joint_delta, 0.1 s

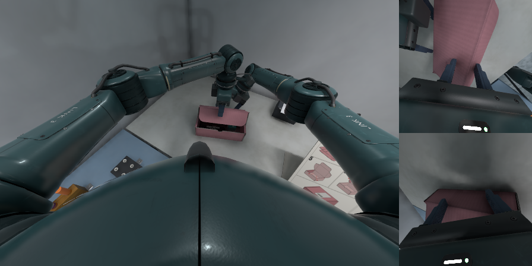R joints 73 11 -95 22 120 -74 9, 607 -139 57, -10 44 -89, -13 -90 -43, 90. L joints 78 -7 -82 58 75 -91 -34, 498 -90 158, 0 -1 -100, -99 14 0, 43. Torso joints 453. Base. Head 0 56. Camera 100 0 569, 56 0 -83, 0 -100 0

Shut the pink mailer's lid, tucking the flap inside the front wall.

R499496500492501496495500 L483544464618415557589497 B500500500
